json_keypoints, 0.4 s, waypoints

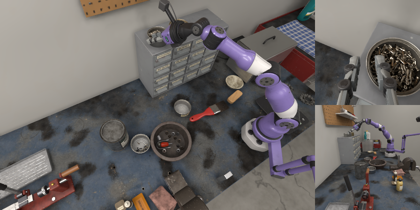R 551 -120 339, 76 -30 -57, -33 -94 5, 22. Camera 404 399 748, 11 -50 -86, -97 -26 2
{"arm": {"points": [458.9, -84.1, 407.7, 557.6, -100.6, 338.1, 543.5, -140.2, 340.3]}}

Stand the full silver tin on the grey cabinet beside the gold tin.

{"arm": {"points": [431.6, -75.1, 427.2, 530.1, -91.4, 357.4, 516.2, -131.0, 359.7]}}
